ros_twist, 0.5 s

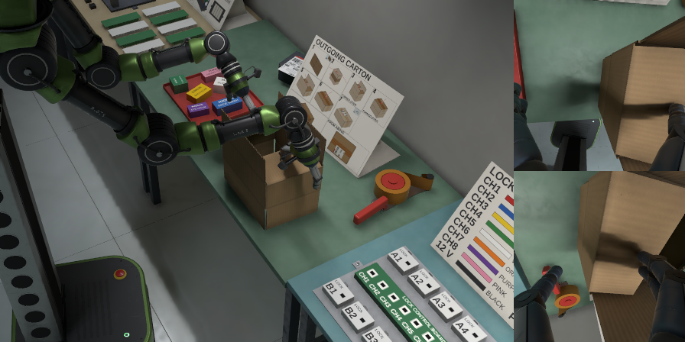R 720 -189 206, 6 37 -93, -48 82 30, 110, tips 0 -64 146, 12 62 146, -12 65 146. L 629 100 193, 24 -10 -97, 24 -96 16, 126, tips 0 101 128, 12 -102 129, -12 -101 130. Base. Camera 273 -1498 1513, 17 70 -69, 97 -23 1

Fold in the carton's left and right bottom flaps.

right_twist: {linear: {x: 0.010, y: -0.029, z: 0.082}, angular: {x: 0.00, y: 0.00, z: 0.00}}
right_gripper: {position: 0.111}
right_thumb: {thumb_x: 0.000, thumb_y: 0.000, thumb_z: 0.000}
right_index: {index_x: 0.000, index_y: 0.000, index_z: 0.000}
right_middle: {middle_x: 0.000, middle_y: 0.000, middle_z: 0.000}
left_twist: {linear: {x: -0.009, y: 0.029, z: 0.085}, angular: {x: 0.00, y: 0.00, z: 0.00}}
left_gripper: {position: 0.126}
left_thumb: {thumb_x: 0.000, thumb_y: 0.000, thumb_z: 0.000}
left_index: {index_x: 0.000, index_y: 0.000, index_z: 0.000}
left_middle: {middle_x: 0.000, middle_y: 0.000, middle_z: 0.000}
cmd_vel: {linear: {x: 0.000, y: 0.000}, angular: {z: 0.000}}
